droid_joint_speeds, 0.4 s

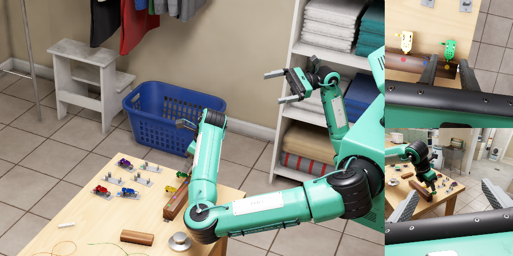R joints 25 19 5 139 -112 75 -24, 502 -152 288, 61 79 -7, 77 -56 29, 110. L joints 67 33 -62 104 -126 102 69, 638 157 80, 34 7 -94, 17 -98 -1, 37. Torso joints 576. Camera -241 1585 1321, 44 -71 -55, -83 -55 5

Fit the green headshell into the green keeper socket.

[0.00, 0.00, 0.00, 0.00, 0.00, 0.00, 0.00, 0.00, -0.09, 0.00, -0.05, -0.10, -0.09, -0.17, -0.07, 0.66, 0.000]
